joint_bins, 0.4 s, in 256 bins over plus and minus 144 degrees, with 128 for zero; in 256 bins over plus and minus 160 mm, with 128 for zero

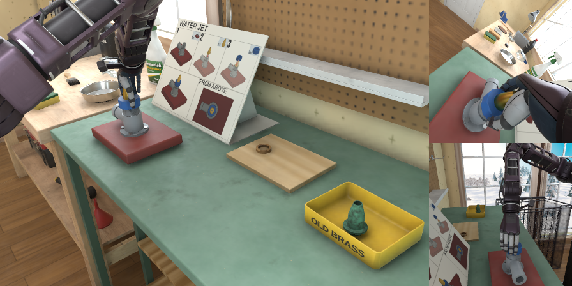R joints 118 18 -139 95 117 -15 4, 536 9 126, 0 0 -100, 58 81 1, 52, tips 12 8 104, 18 73 105, 4 72 105, -11 65 102, -23 67 92. Torso joints 681. Base. Camera -213 -718 515, 75 47 -47, 50 -87 -7

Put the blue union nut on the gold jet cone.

130 125 126 132 92 126 178 117 128 129 128 128 128 128 128 128 128 128 128 128 128 128 128 127 128 128 128
